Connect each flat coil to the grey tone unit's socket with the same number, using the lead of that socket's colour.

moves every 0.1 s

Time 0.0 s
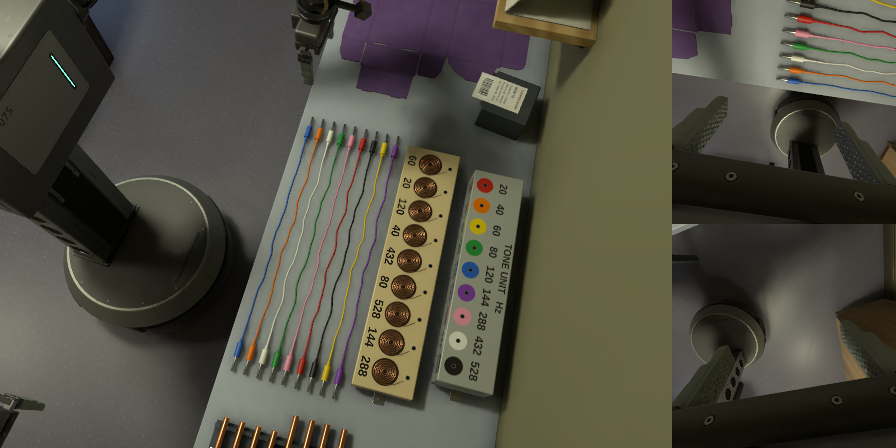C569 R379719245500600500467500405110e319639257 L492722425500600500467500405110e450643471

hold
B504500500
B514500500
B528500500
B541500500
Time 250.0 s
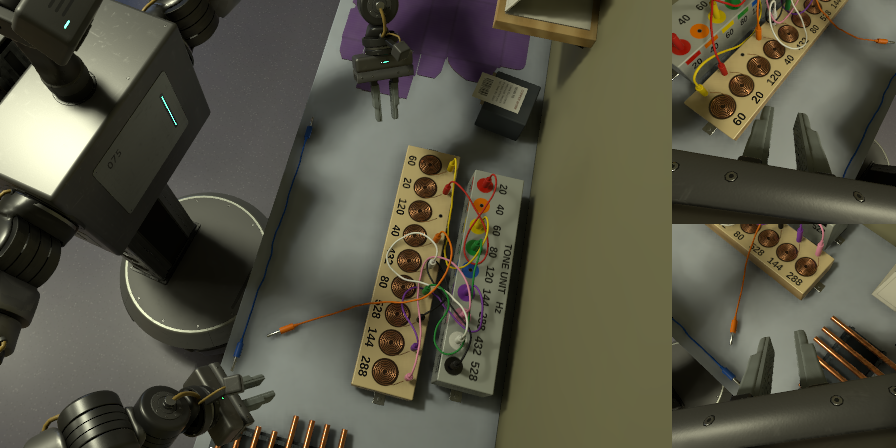C569 R471733267557578526558484420023e376680221 L526734397512574434402500483022e495687501

L480512454503519498500
L474516441504524498500
L474516440504524498500e540492443
L473516441503525499500e536491438
L473515443503525498500
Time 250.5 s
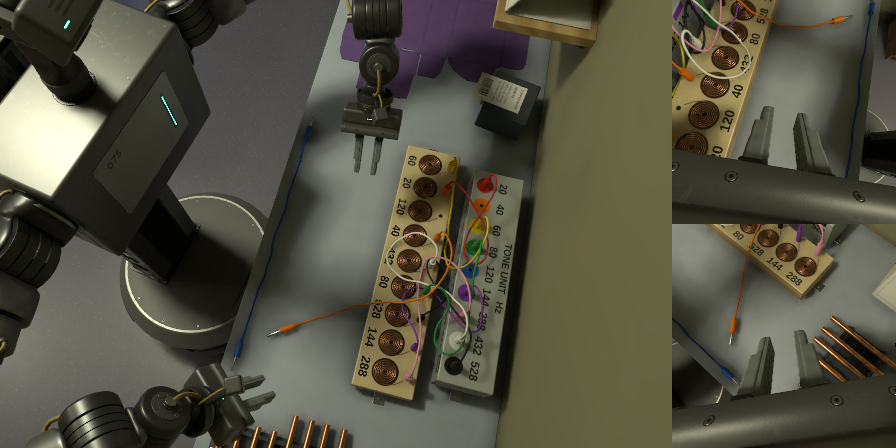C569 R471733267557578526558484420023e376680221 L513742369487578439403503524022e513683477

L474515444503524498500
L475515444503524498500
L474515443503524498500
L474515443504524498500e511497421
L475515444504524498500e503495417
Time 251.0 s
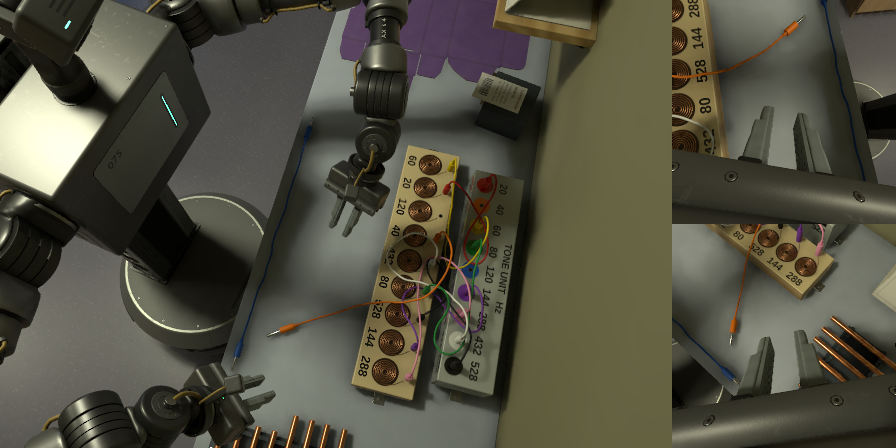C569 R471733267557578526558484420023e376680221 L501750340467582454422503562022e523682439

L475515445503524498500e496496418
L475516445503524498500
L475516445503524498500
L474519446503523498500
L472522449503521498500
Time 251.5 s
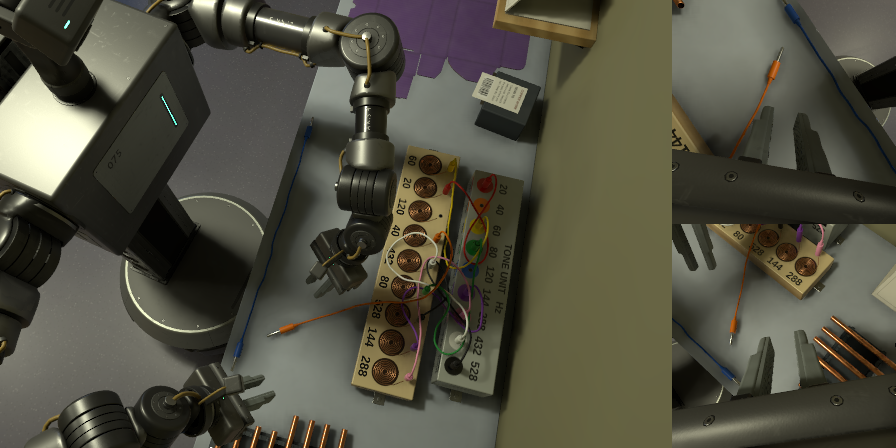C569 R471733267557578526558484420023e376680221 L488759313454585476454501589022e516682397

L468529456502517498500
L468532465501512498500
L478524480
hold
L500501500
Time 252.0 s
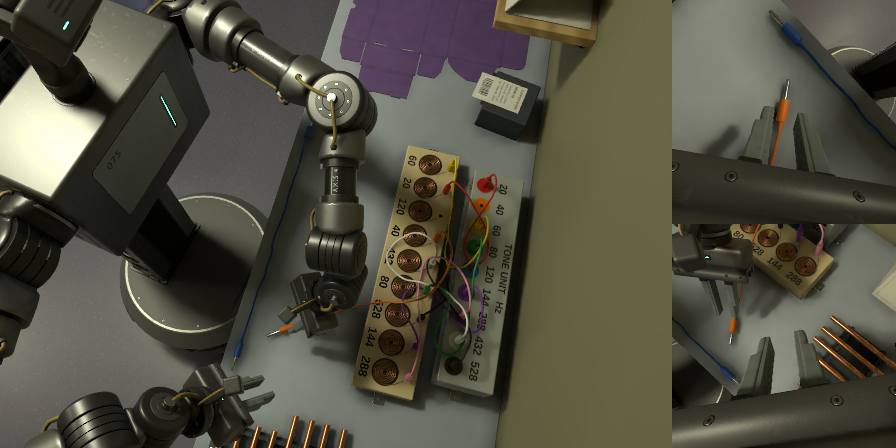C569 R471733267557578526558484420023e376680221 L477769301453587484467500594022e503688374

hold
L500500500500500500500
hold
hold
L497510500497499506500
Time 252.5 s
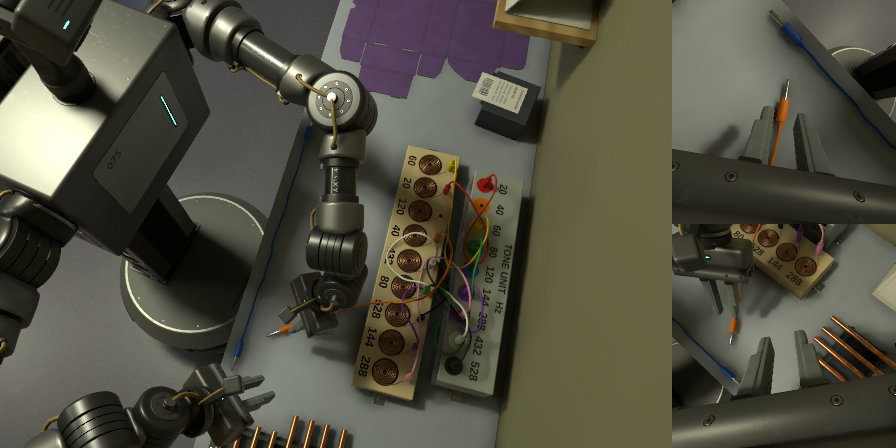C569 R471733267557578526558484420023e376680221 L477769301452586483467500594022e503688374

L493520500495499512500
L493526500495499514500
L494523499496499512500
L496518499497499508500
L497514500
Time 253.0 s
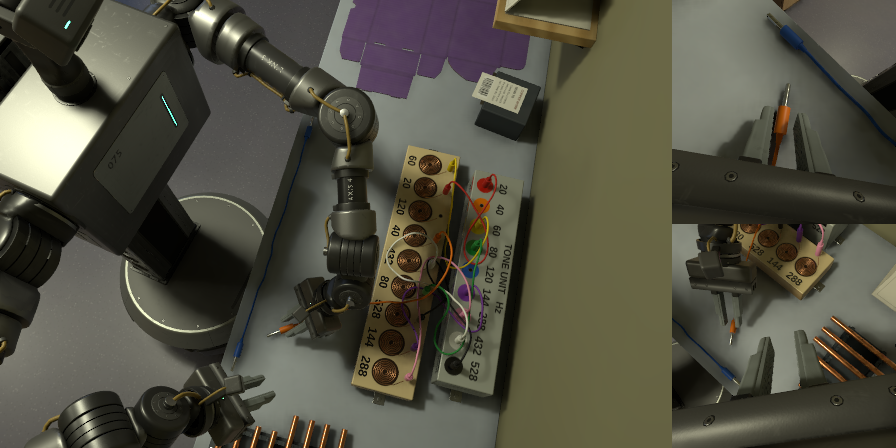C569 R471733267557578526558484420023e376680221 L474780300437575477465500594022e506702377

L498512500
L499511500
L500508500
hold
hold
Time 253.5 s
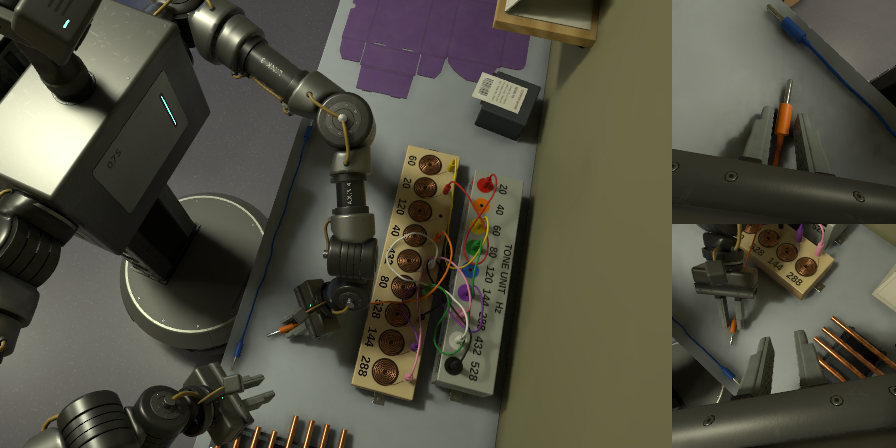C569 R471733267557578526558484420023e376680221 L474784300437574477465500594022e505706377

L500502500500500500478
hold
hold
hold
L502492500500500499500
L504475501500500498500e506478505
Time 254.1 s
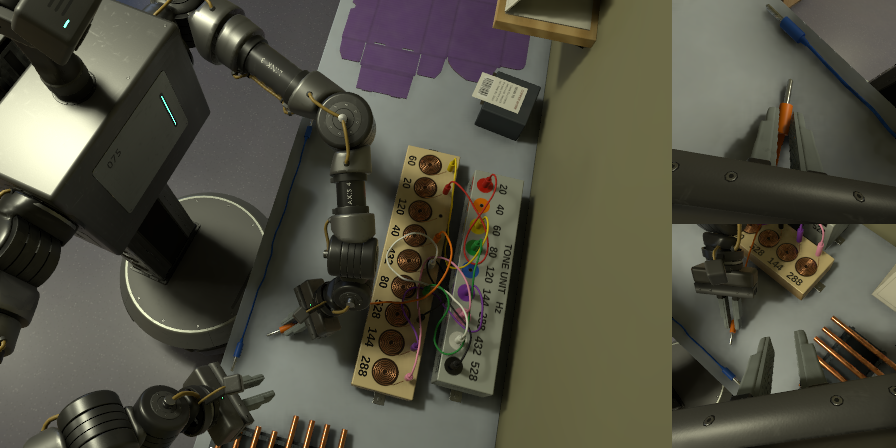C569 R471733267557578526558484420023e376680221 L474783301437574477466500594013e506705377

L512460507499502495500e510462511
L524455517499505489500
L538459526499507483500
L549466532499509479500
L555471535498511476500
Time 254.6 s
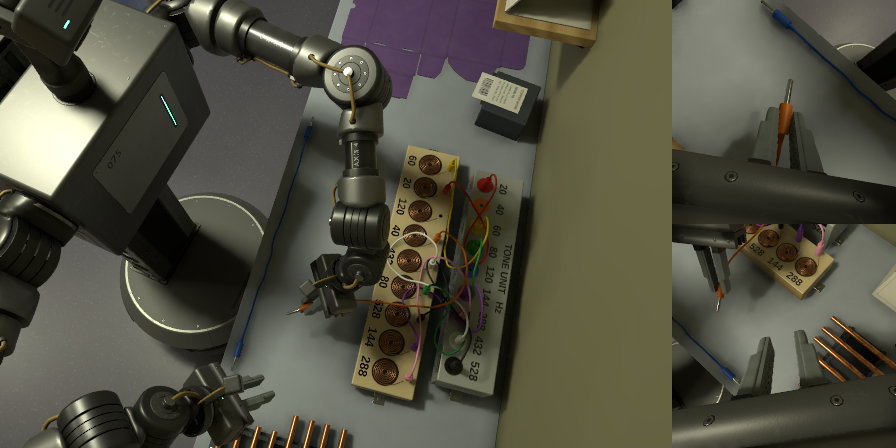C569 R471733267557578526558484420023e376680221 L488764309453586480475508596013e510682385

L559473536498511474500
L559473537498511474500
L560474537499511474500
L561475536499511473500
L561476536498511473500e495464528
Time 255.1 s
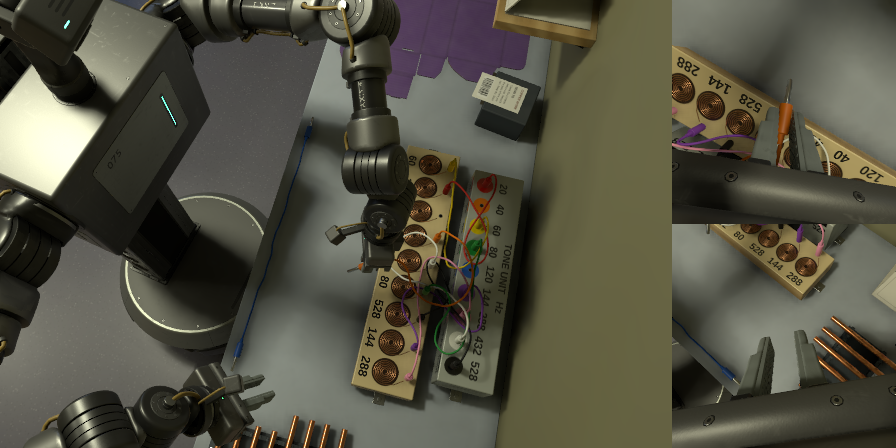C569 R471733267557578526558484420023e376680221 L515752326487598482497518598013e510660398

L561477536498511473500e497470532
L561477537498511473500e503483537
L561479537498511473500e510496542
L562480537498511473500e510500545
L562482536498511473500e511507547
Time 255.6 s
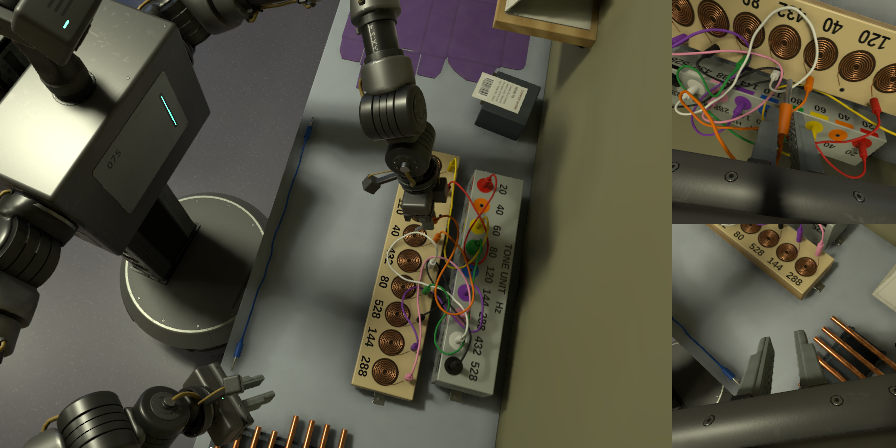C569 R471733267557578526558484420023e376680221 L546741344528593477525516595013e512652418

L560483535498511473500e513516551
L558490534498511473500e514523551
L556502533498510475500e514532550
L544521527498508480500e514541541
L527540517499505487500
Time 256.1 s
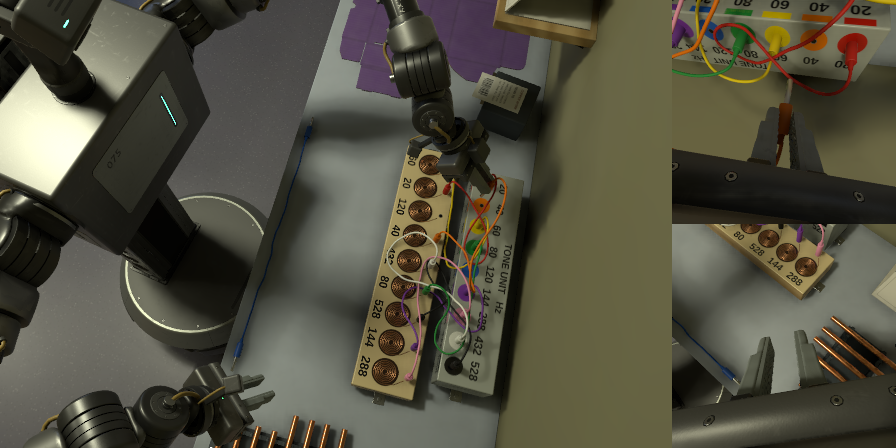C569 R471733267557578526558484420023e376680221 L575737361560572466547503588013e518665441

L512544506
L503535500
L499520499e504518502
hold
hold
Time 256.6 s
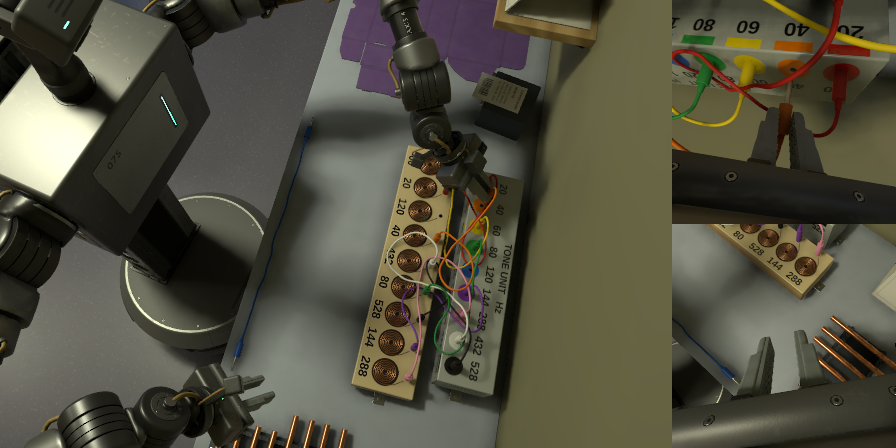C569 R471733267557578526558484420023e376680221 L580753363564567463550500587013e522677444

L500500500
hold
hold
hold
hold
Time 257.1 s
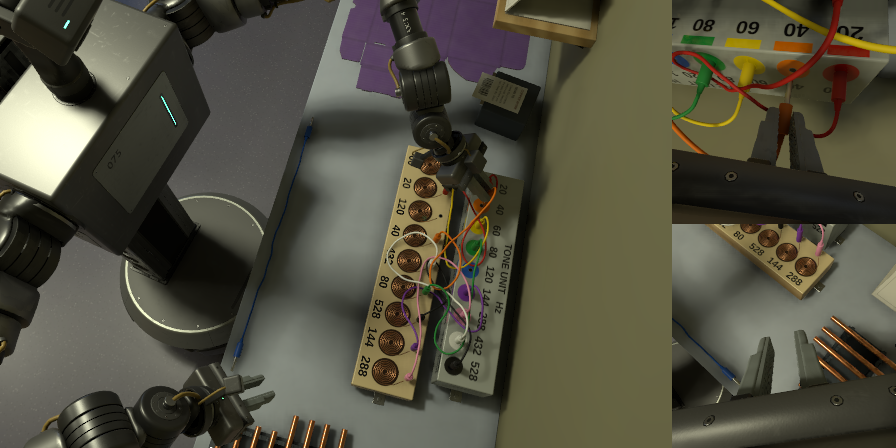C569 R471733267557578526558484420023e376680221 L580753363564567463550500587013e522677444

L500505500
L499510500499500499500
L499514500
L500515500
L500510500
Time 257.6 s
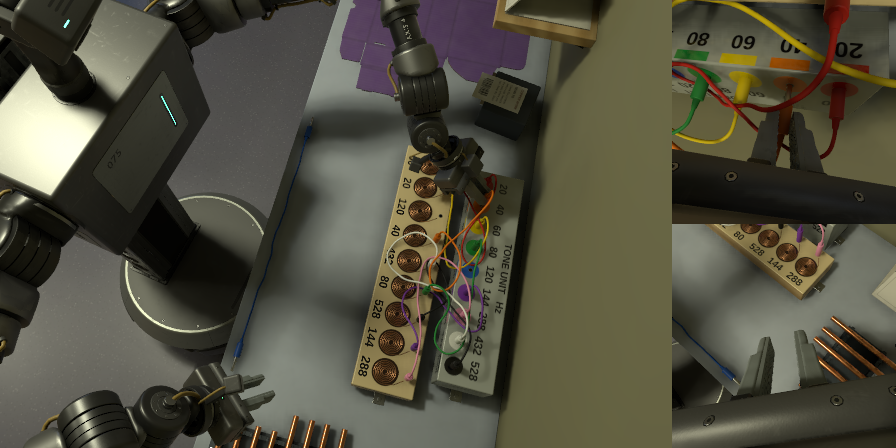C569 R471733267557578526558484420023e376680221 L580757364565566463549500587013e522680444

hold
hold
hold
L500509499500501501500
L500515499
L500515500
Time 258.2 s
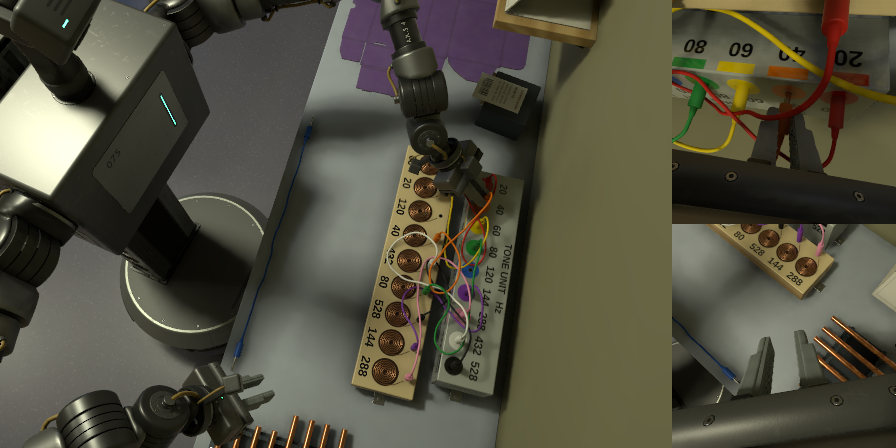C569 R471733267557578526558483420023e376680221 L580760364565566463550500587013e523683444

hold
hold
L500509499501500502500
hold
hold
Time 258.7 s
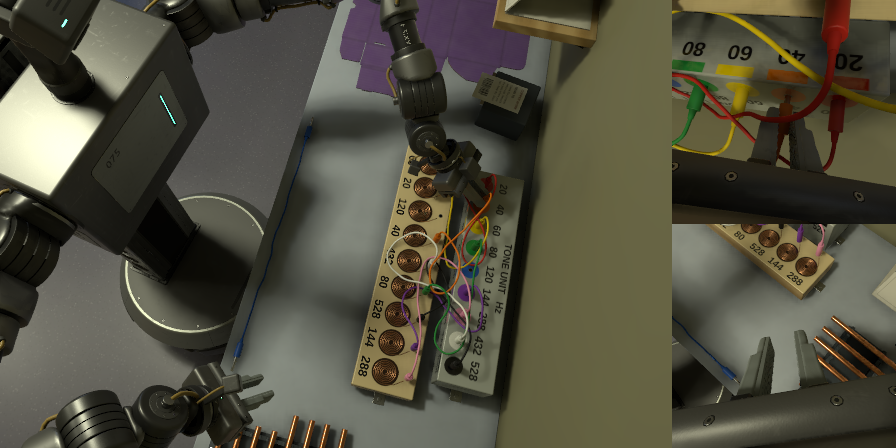C569 R470733267557578526558483420023e376680221 L580761364566565463549500587013e523683443

L500515499
L500520499
L500520499
hold
hold
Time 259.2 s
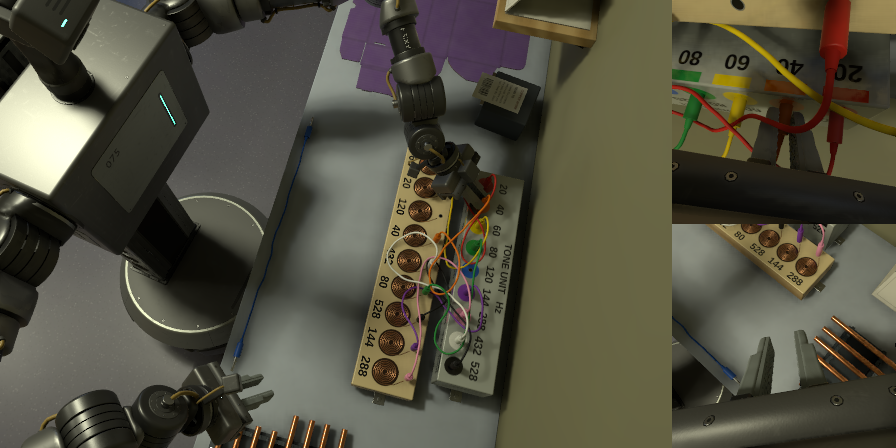C569 R470733267557578526558483420023e376680221 L580763364566565463549500587013e523685443

L500511499501501503500
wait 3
L500514499
L500516499
hold
L500515499e501508499
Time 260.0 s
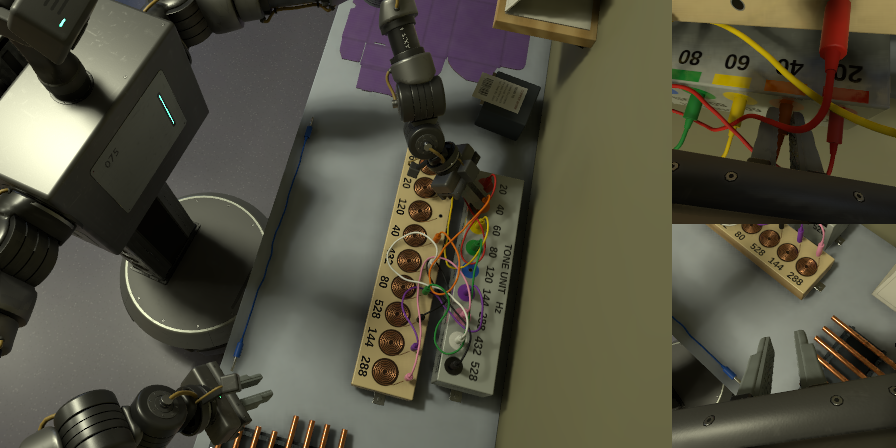C569 R470733267558578526558483420023e376680221 L580763364566565462549500587013e523686443

L500507499e501508502
L500500499501501502500
L500498499
hold
hold
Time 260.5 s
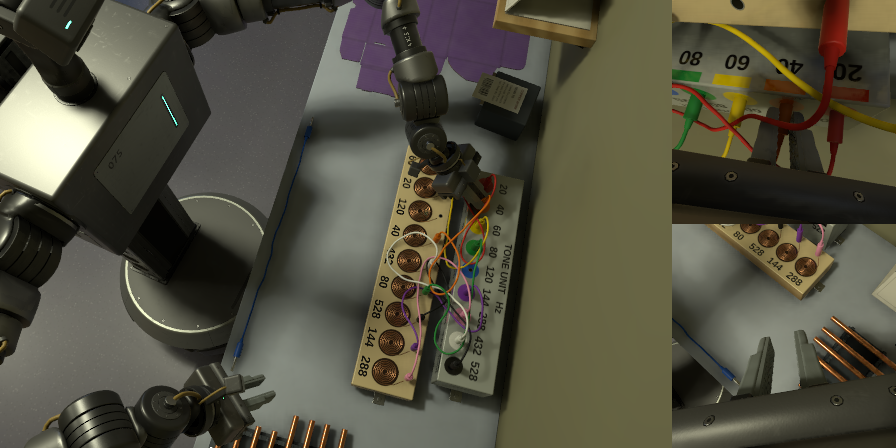C569 R471733267557578526558484420023e376680221 L580763363565566463550500587013e523687445

hold
hold
L500499499500500500510
hold
L500500499
L498499500
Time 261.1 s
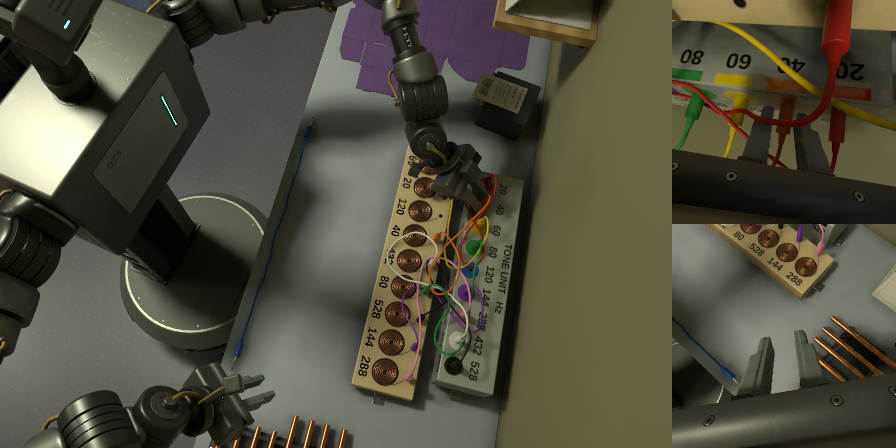C569 R471733267557578526558484420023e376680221 L580763363565566463550500587023e523687444

L491489506
L484474510
L481458512
L481450511500499501500
L481447512497494506500e489463513
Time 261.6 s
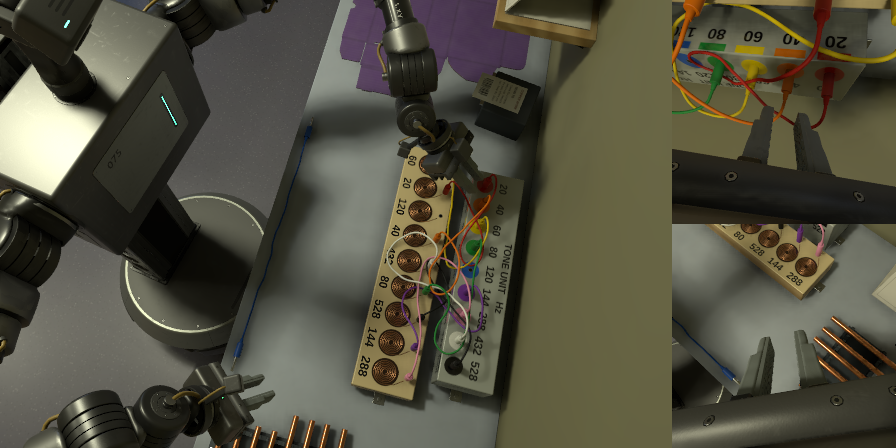C569 R471733267557578526558484420023e376680221 L572746368565567463549501587023e521678451

L479451514493489511500e487462512
L480464515490484514500
L481477514489482516500
L483486513488481518500
L483490513488481518500
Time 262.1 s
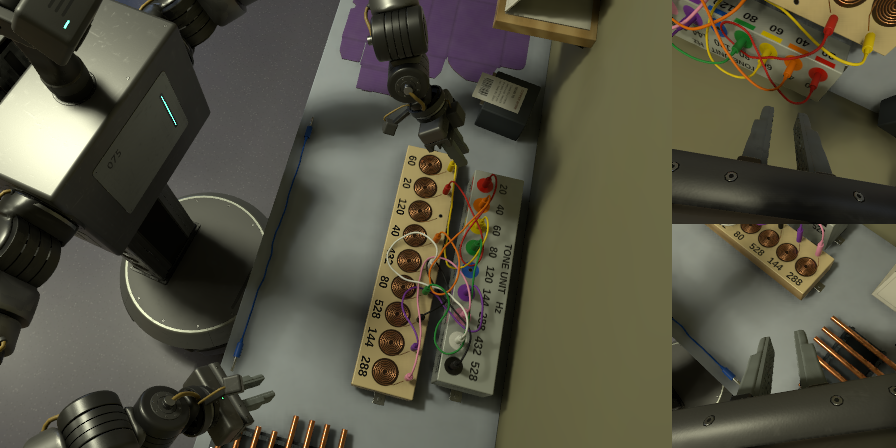C569 R471733267557578526558484420023e376680221 L562732375556576467519527594023e516665456

L483492513488481518500
L482493512488481518500
L482495512488481518500
L483496512488481518500
L483498512488481517500
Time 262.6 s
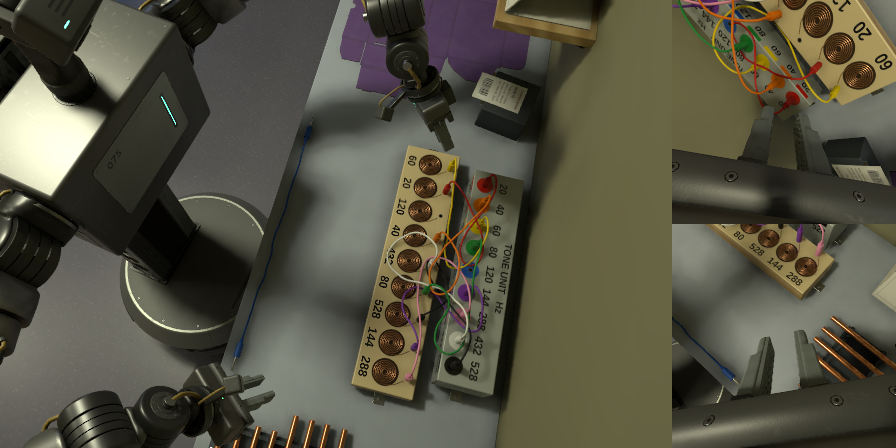C569 R471733267557578526558484420023e376680221 L554729381542584466477546586023e513664463

L483498511488481517500
L482499511488481518500e494503518
L483499511488481518500e493504519
L483501511488481518500e493507521
L483502510488481517500
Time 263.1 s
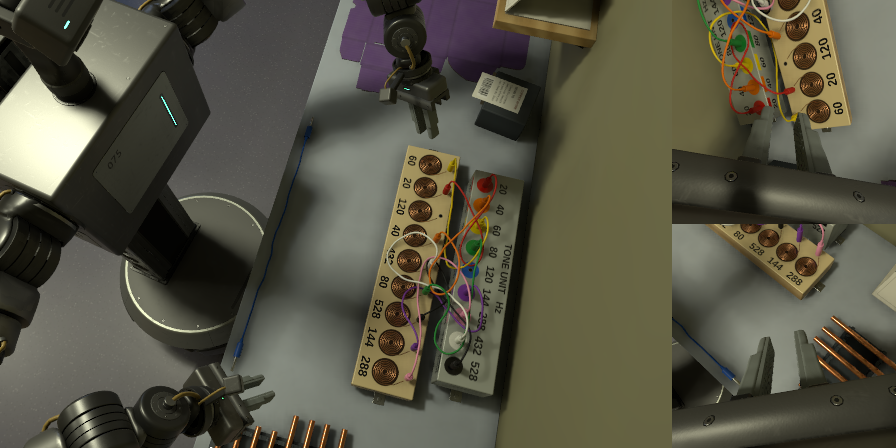C569 R471733267557578526558484420023e376680221 L545729386528587460438549561023e510666472

L483502510488481517500
L483503510487481517500
L483504510487481518500
L483505511488481518500
L484504510488482517500
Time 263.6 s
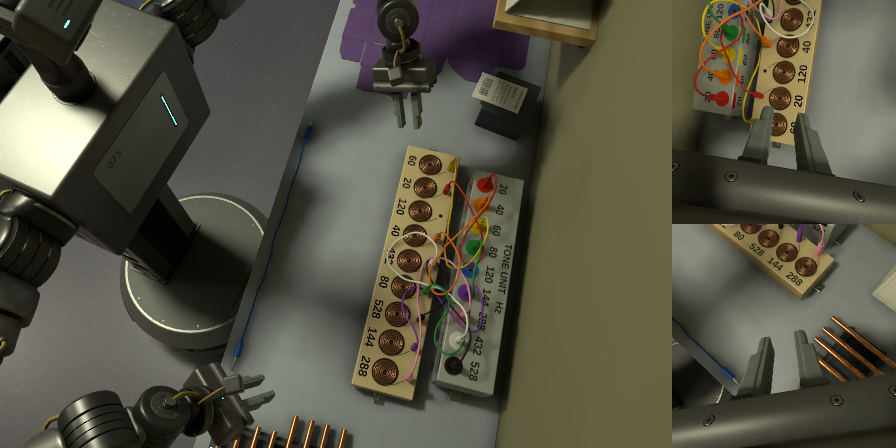C569 R471733267557578526558484420023e376680221 L537730391519585450412537529023e506674484

L484506510488481517500
L484507510487481517500
L483507511487481518500
L483508511487481518500
L485508510488483516500
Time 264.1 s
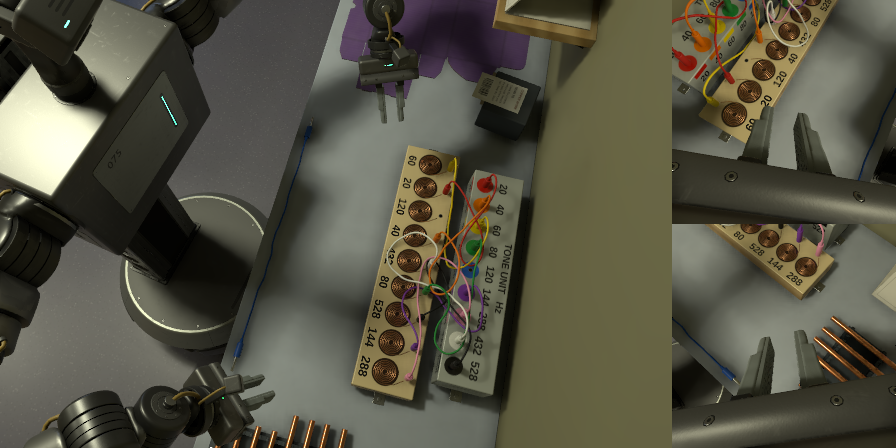C569 R471733267557578526558484420023e376680221 L528734397513576436401507489023e498684497

L490505507493489510500
L496502503497496505500
hold
L500500499500500500500
hold
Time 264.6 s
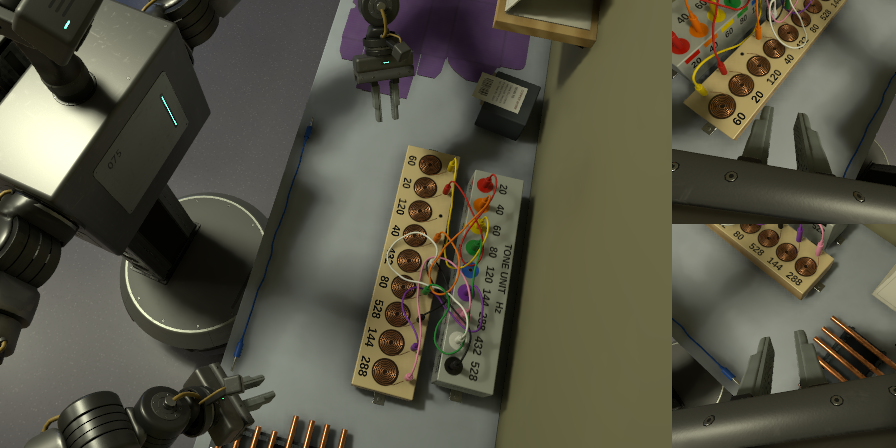C569 R471733267557578526558484420023e376680221 L527735398512574434402500482023e495687501

hold
L485506480501503500500e512491486
L469511458503505500500
L460514446504507500500
L459514445503507500500
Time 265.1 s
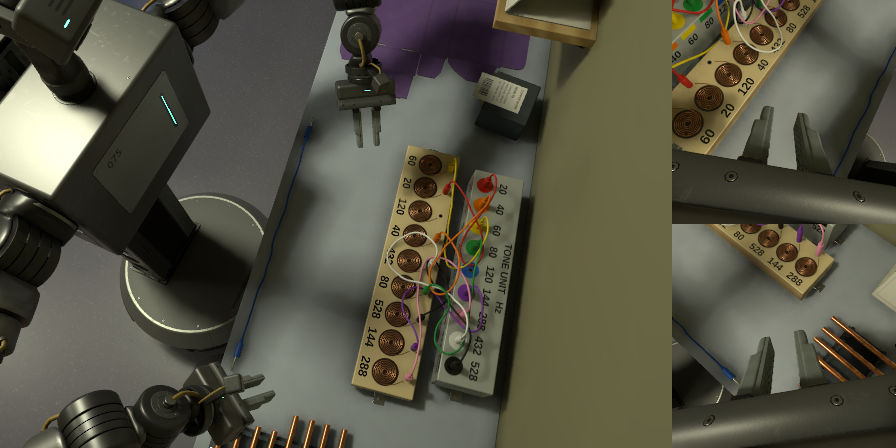C569 R471733267557578526558484420023e376680221 L515739382508577436401501489023e503682491

L460514447503507500500
L459514448503507500500e534486430
L460513447503507500500
L460513446503507500500
L460514447503507500500
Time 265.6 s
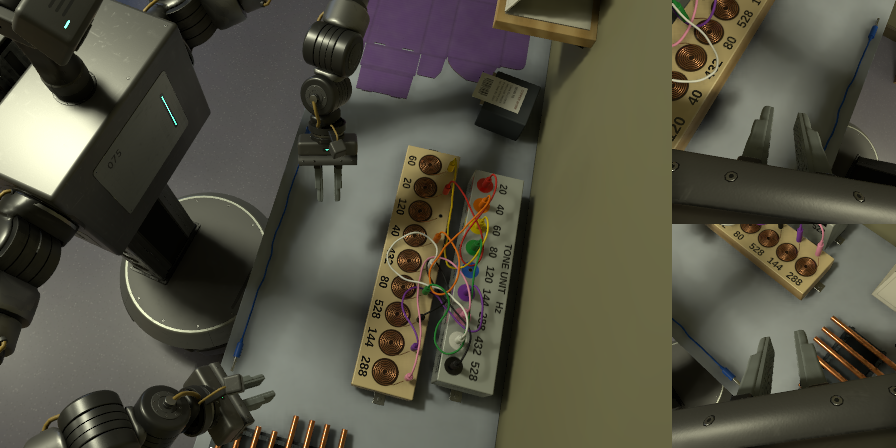C569 R471733267557578526558484420023e376680221 L495746356500580440400501501023e519677456

L459514447503507500500e510493414
L459513448503507500500
L459513447503507499500
L460513447503507500500
L460514447503507500500e484502425
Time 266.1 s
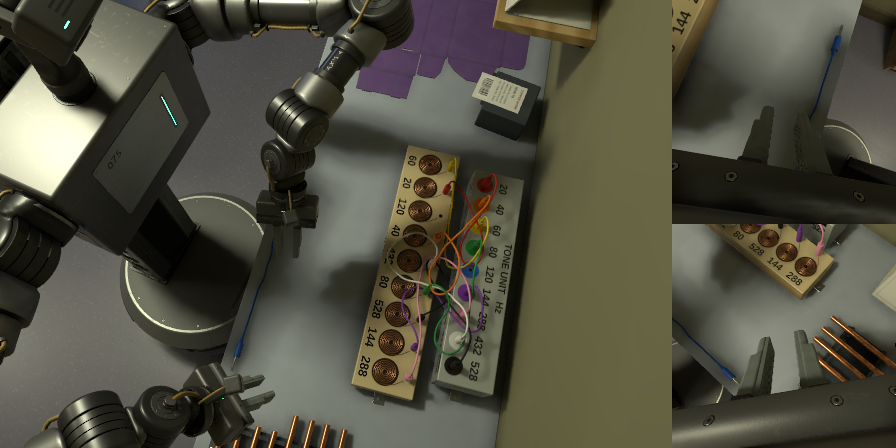C569 R471733267557578526558484420023e376680221 L476752332495583445401501512023e520675414

L461514448503507500500
L460514448503507499500
L461516448503506500500
L464520448502506500500
L469527449501505500500e470522450
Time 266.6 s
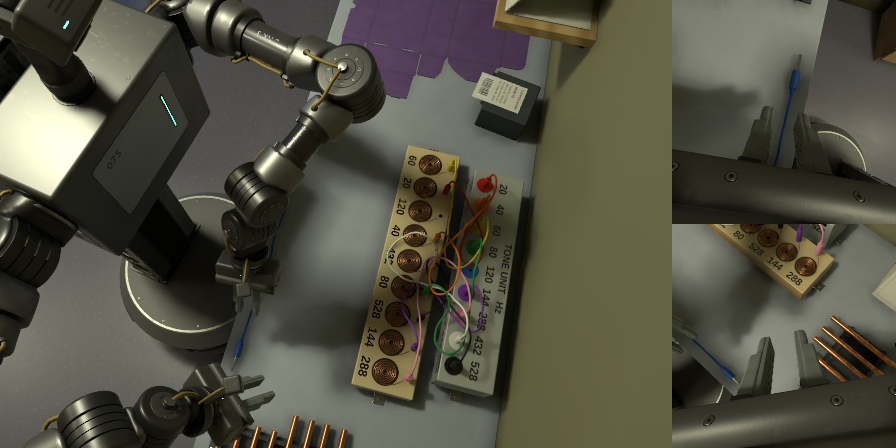C569 R471733267557578526558484420023e376680221 L455762303488586451403500524023e507681380

L476531454501503500500
L486523470
hold
hold
hold
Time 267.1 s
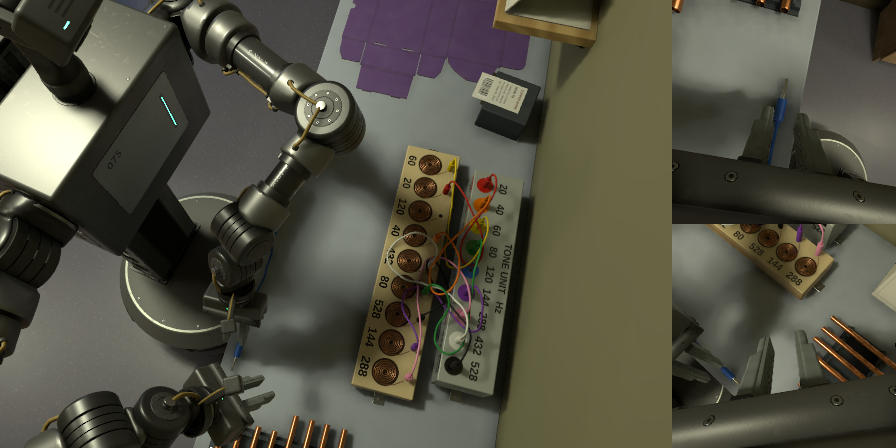C569 R471733267557578526558484420023e376680221 L450770292487587452403500526023e498688368

hold
hold
L500511496494501502500
L499521493487500503500
L500525493486500504500
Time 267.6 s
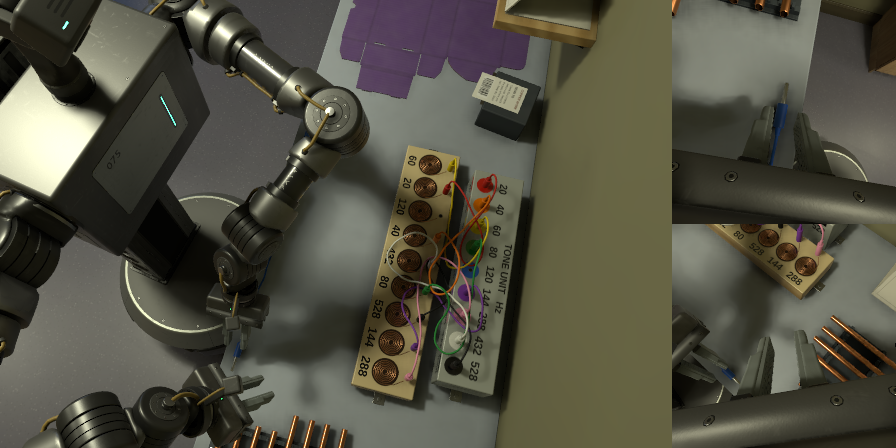C569 R470733267557578526558484420023e376680221 L450774291485582445403500526023e501694371

L500522494488500503500
L500517496492500502500
L499514498e502517505
L499512499e500509501
L499511500e499508500
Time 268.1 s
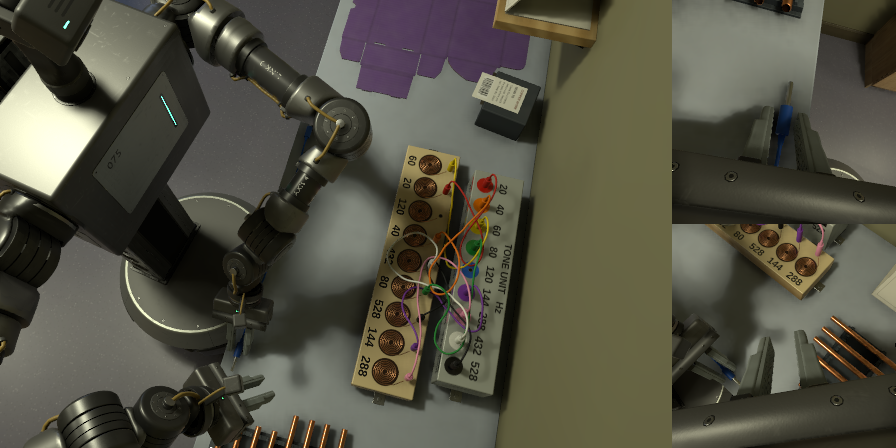C569 R471733267557578526558484420023e376680221 L449783289483575436403500526023e504707375

L500508501e499506500
Le500501500
hold
hold
hold
L500503501500500500478
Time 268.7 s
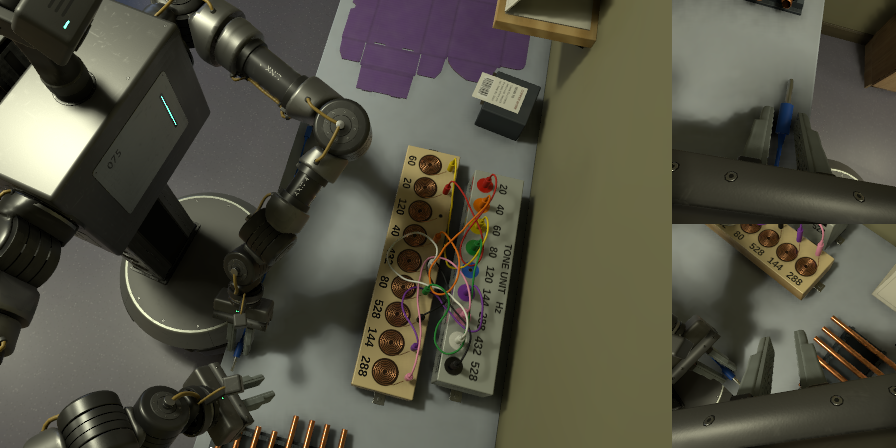C569 R471733267557578526558484420023e376680221 L449784289483574435403500526022e504708375

hold
hold
hold
hold
hold
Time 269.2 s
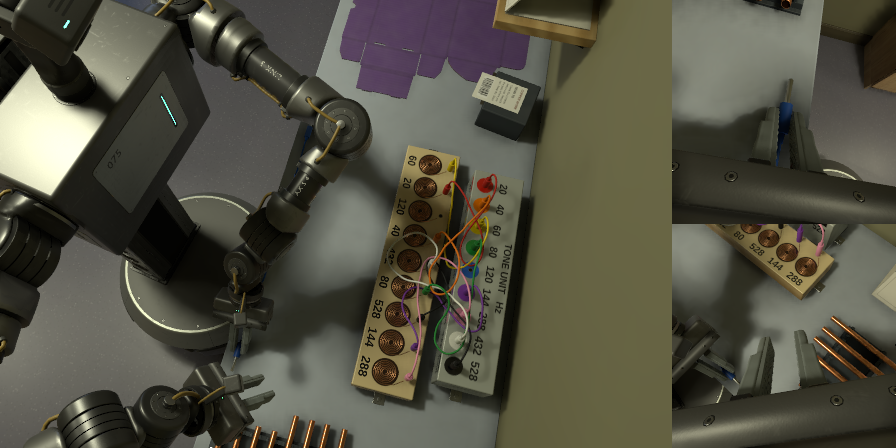C569 R471733267557578526558484420023e376680221 L449784289482574435403500526013e504709376

L502493501501500499500
L504475502502501498500
L512458507503504495500
L524454517506508490500e507442509
L537460527509512485500e507436515
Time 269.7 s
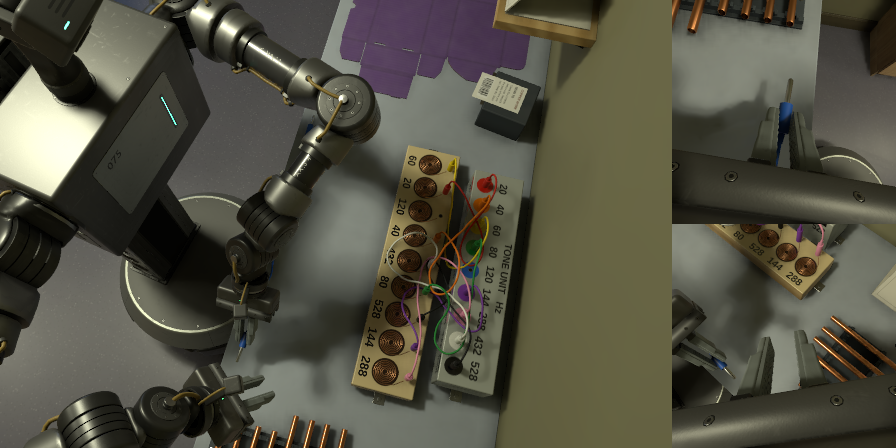C569 R471733267557578526558484420023e376680221 L456769294485579440406508533013e506694377

L547468534511515482500e505437520
L553473537512516480500
L554475537513517479500
L554476537513517479500
L554477537513517478500
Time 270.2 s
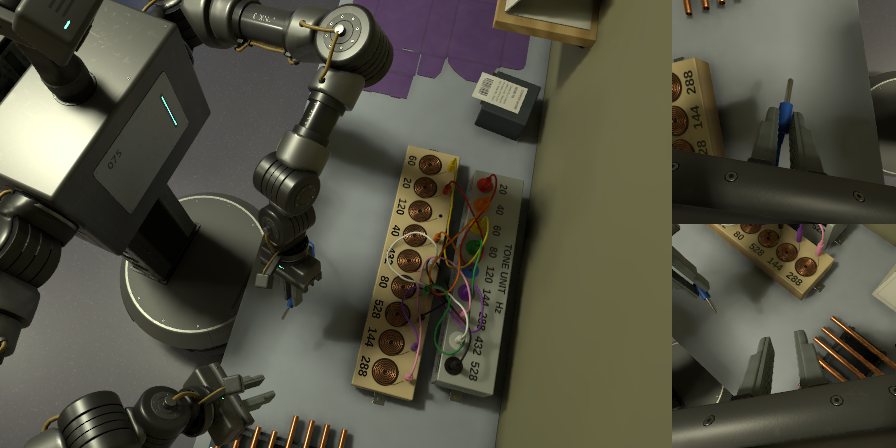C569 R471733267557578526558484420023e376680221 L482755312501592460426528561013e508667388

L555479537513517478500e492459518
L555479537514518478500e490462517
L555479537513517479500e491467517
L555480536513517479500e492472517
L555481536513517479500e492476516
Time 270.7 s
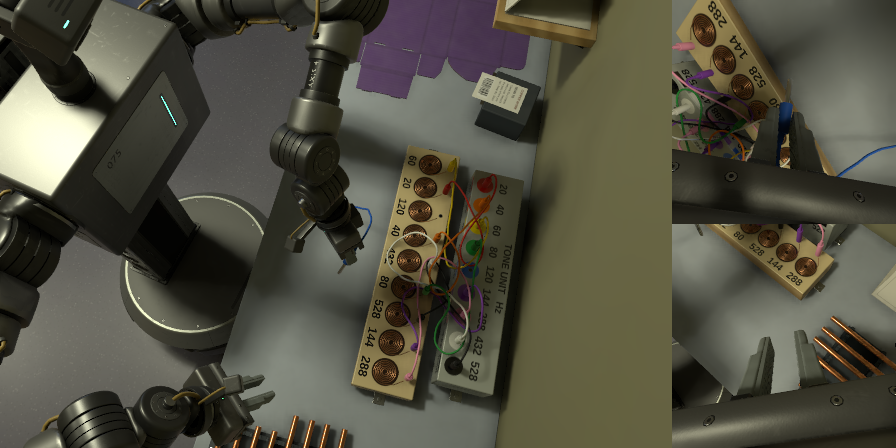C569 R471733267557578526558484420023e376680221 L510745330526594476461533586013e504650397

L554482535512517479500e493480516
L554482535512517478500
L554483534512517478500
L554484534512517479500e507498522
L555485534512516479500e512504527
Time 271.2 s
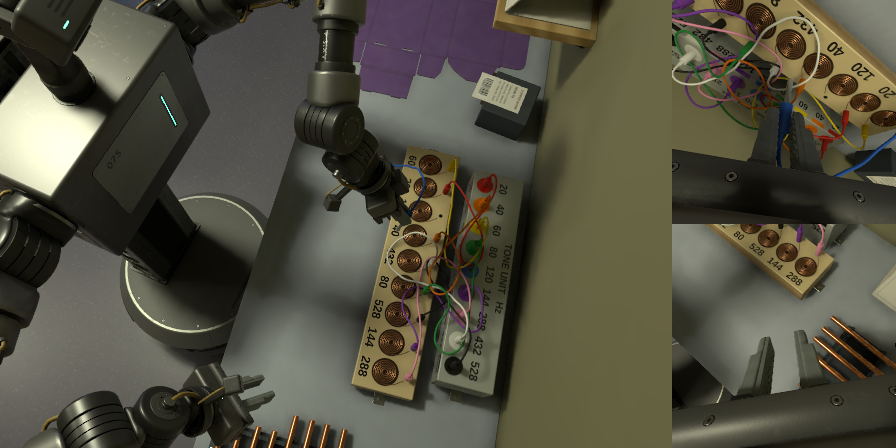C569 R471733267557578526558484420023e376680221 L534737345551584482495523597013e503643407

L555490535513517479500e519515532
L555497534513517478500e525526537
L546513529510514481500e529538533
L532533520507510487500e527546522
L517549510504506493500e523549507
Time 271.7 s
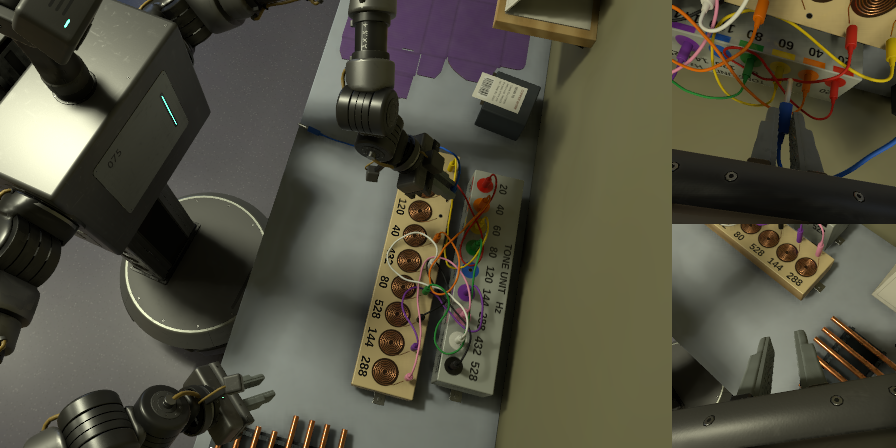C569 R471733267557578526558484420023e376680221 L559743360571568481525501597013e515657422

L507557503e520553501
L501550500e515547498
L499537500
L499520501
L499508501
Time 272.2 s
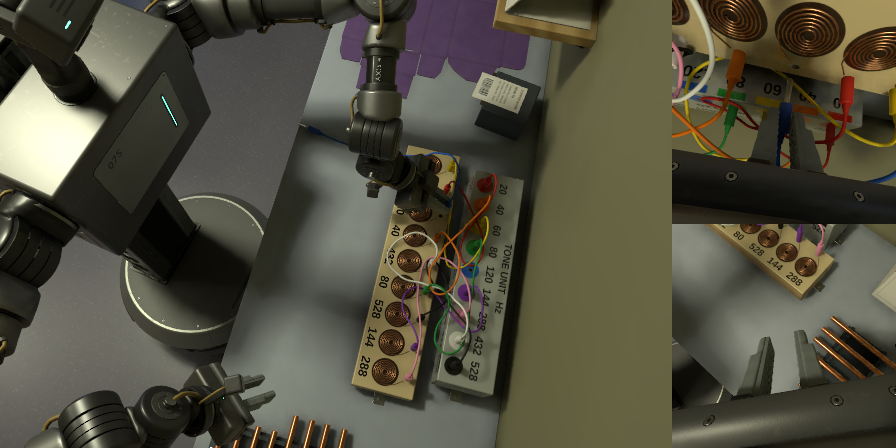C569 R471733267557578526558484420023e376680221 L560762361572567481526500596013e521676422

L499502500
hold
hold
L499502502500499500500
L498504503
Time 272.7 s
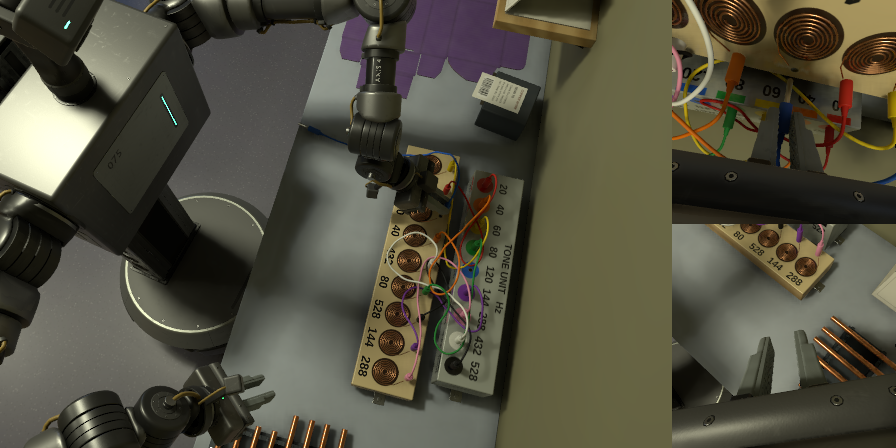C569 R471733267557578526558484420023e376680221 L559763361572567481526500597013e521677422

L498506502
L499508501
L499511500
L500514500
L500515500
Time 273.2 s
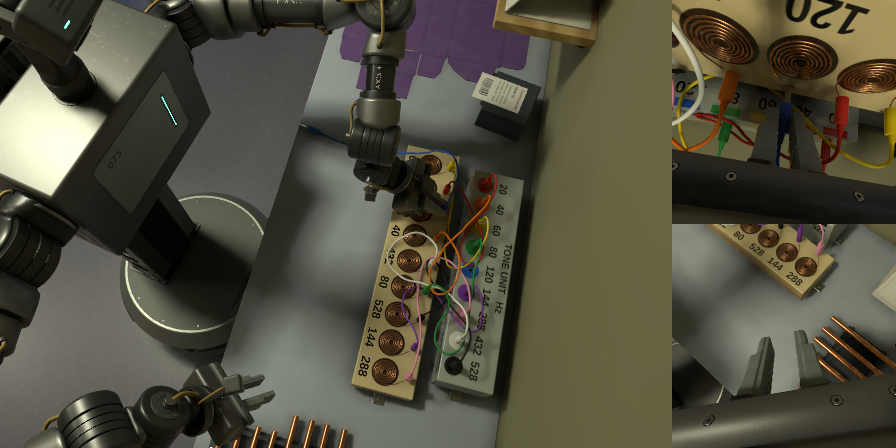C569 R471733267557578526558484420023e376680221 L559768361572567481525500597013e522680421

L500514500e503516502
L500511500e502512503
hold
hold
hold
L500514500500500502500
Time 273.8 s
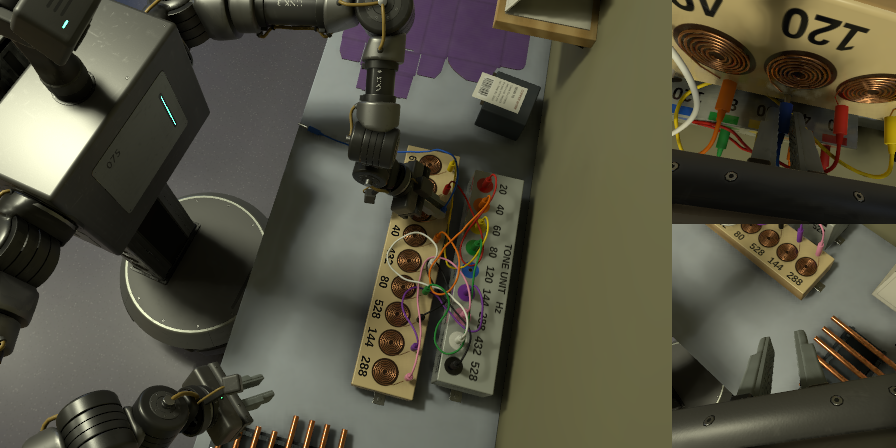C569 R470733267557578526558483420023e376680221 L559770361573566481525500597013e523684421

L501521500
L501519500
L500512500
hold
hold
L500514500
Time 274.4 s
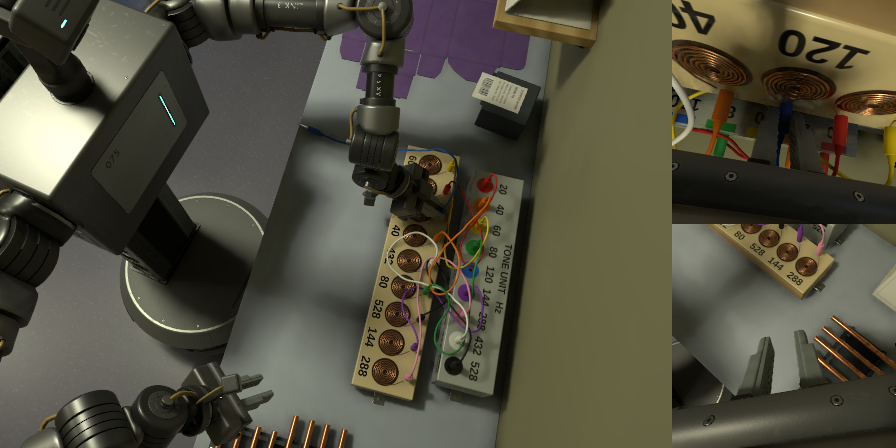C569 R470733267557578526558483420023e376680221 L559772361573565481525500597013e523686421

L500516500
hold
L500515500
L500508500
L500500500501501503500
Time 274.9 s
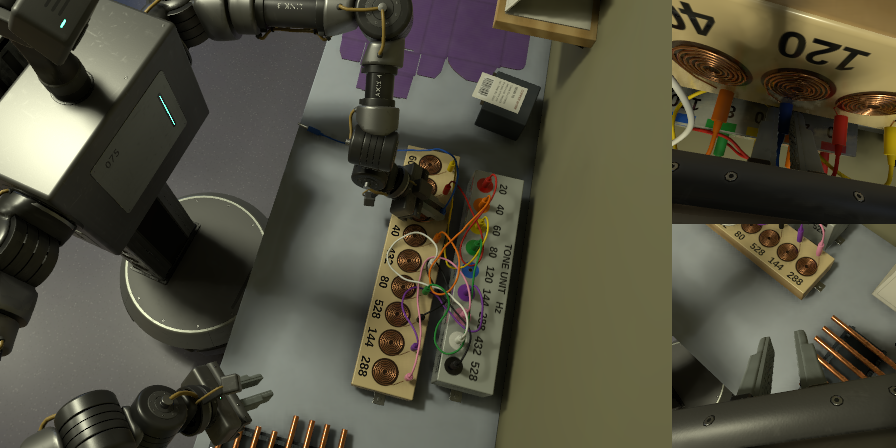C569 R470733267557578526558483420023e376680221 L559772361574565481525500597013e523687421

L500499500
hold
hold
hold
hold
L499499500500500501510
